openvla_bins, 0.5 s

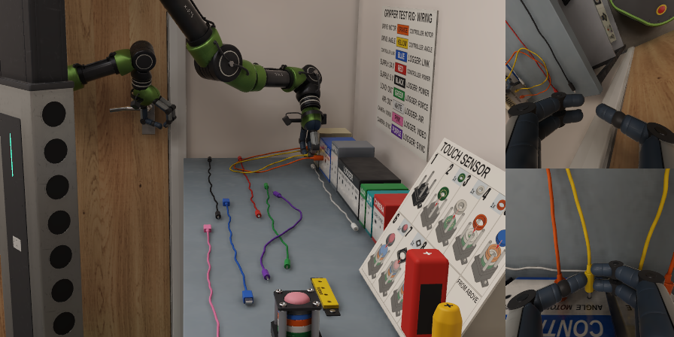R 171 -32 2207, -1 97 24, -19 -23 95, 4, tips 0 -12 127, 12 10 130, -12 10 130. L -272 -129 2287, 49 83 27, -78 28 56, 15, tips 0 16 129, 12 -15 131, -12 -15 131. Base. Camera 527, 1 -97 -23

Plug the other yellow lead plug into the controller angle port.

138 127 128 128 128 128 0 128 128 128 128 128 128 128 128 128 128 128 128 128 128 128 30 128 128 129 128 128 128 128 128 128 128 128 128
